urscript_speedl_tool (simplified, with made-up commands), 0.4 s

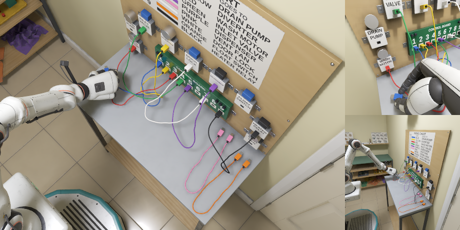R -291 1302 734, -9 73 67, 99 2 11, 3, tips 21 50 177, 22 83 178, 10 64 89, -14 61 79, -31 60 72. Base. Camera 1368, -1 92 38, 100 1 0

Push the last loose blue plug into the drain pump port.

speedl(in_tool([0.050, 0.030, 0.003, -0.45, 0.04, 0.47]), a=5)
rq_move(255)
set_thumb([0.000, 0.000, 0.000])
set_index([0.000, 0.000, 0.000])
set_middle([0.000, 0.000, 0.000])
set_ring([0.000, 0.000, 0.000])
set_little([0.000, 0.000, 0.000])
set_base([0.000, 0.000, 0.000])
